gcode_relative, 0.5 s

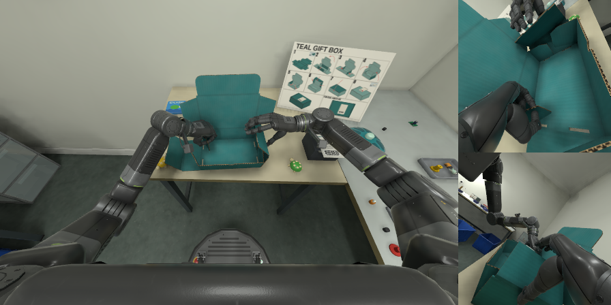R 464 -109 116, -4 72 -69, -4 69 72, 96, tips 14 -17 121, 21 104 125, 4 106 125, -13 107 121, -28 104 102. L 503 92 39, 15 -2 -99, -53 84 -10, 0, tips 17 -36 106, 20 -49 107, 6 -46 60, -10 -43 56, -22 -42 51. Base. Head 0 52. Camera 91 -1 556, 57 0 -82, 0 -100 0

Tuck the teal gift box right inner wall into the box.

T1 G91 G1 X0.2 Y8.1 Z-1.0
T1 M100 (thumb) 0.8 3.2 1.3
T2 G91 G1 X0.0 Y0.0 Z0.0 A0.0 B0.0 C0.0 S0.4
